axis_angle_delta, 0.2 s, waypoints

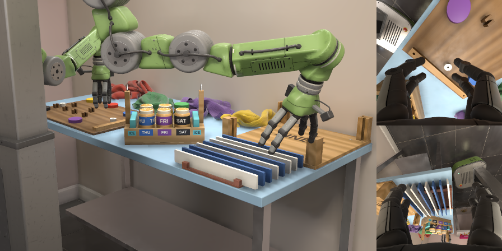R 290 -607 156, 11 33 -94, -95 31 0, 126, tips 18 -74 147, 18 74 147, -18 74 147, -18 -74 147. L 507 257 99, 0 0 -100, 82 57 0, 56, tips 18 36 146, 18 -36 147, -18 -37 147, -18 36 147. Base. Camera -831 -1076 532, 79 55 -27, 57 -82 0

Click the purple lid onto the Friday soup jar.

right position: 0.0 0.0 0.0; rotation: -0.06 0.99 0.08 0.1; index: 0.0 0.0 0.0; middle: 0.0 0.0 0.0; ring: 0.0 0.0 0.0
left position: -1.4 5.0 -1.8; rotation: 0.97 0.21 0.13 0.4; gripper: 5.6; thumb: 0.0 0.0 0.0; index: 0.0 0.0 0.0; middle: 0.0 0.0 0.0; ring: 0.0 0.0 0.0
base: 0.0 0.0 0.0
